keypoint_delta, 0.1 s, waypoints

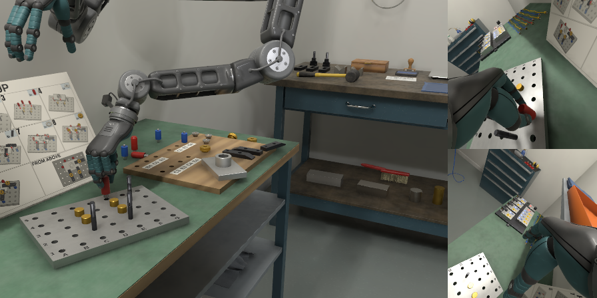R -317 101 850, 0 100 0, -38 0 -93, 96, tips 15 -12 123, 21 106 124, 4 106 125, -13 107 122. L -266 406 964, 1 100 0, 45 -1 89, 7, tips 15 -30 124, 16 -60 126, 7 -44 63, -10 -42 56. Base. Camera 471, 0 32 95, 100 -1 0

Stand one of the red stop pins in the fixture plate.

R500500500 L501502498498500492504500503t501486496i502514495m500500500r500500500 B500500500
